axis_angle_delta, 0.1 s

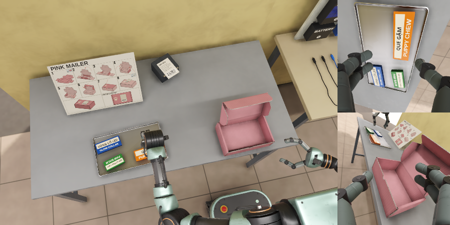R 322 -69 1002, 51 83 -21, 78 -35 51, 72, tips 0 -45 146, 12 44 147, -12 44 147. L 493 531 946, 19 14 -97, -98 -6 -20, 72, tips 0 45 145, 12 -44 147, -12 -44 147. Base. Camera 145 512 2185, 37 -9 -93, -21 -98 1

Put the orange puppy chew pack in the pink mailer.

right position: 0.0 0.0 0.0; gripper: 7.2; thumb: 0.0 0.0 0.0; index: 0.0 0.0 0.0; middle: 0.0 0.0 0.0
left position: 0.0 0.0 -0.4; rotation: 0.08 0.73 0.67 0.7; gripper: 7.3; thumb: 0.0 0.0 0.0; index: 0.0 0.0 0.0; middle: 0.0 0.0 0.0
base: 0.0 0.0 0.0
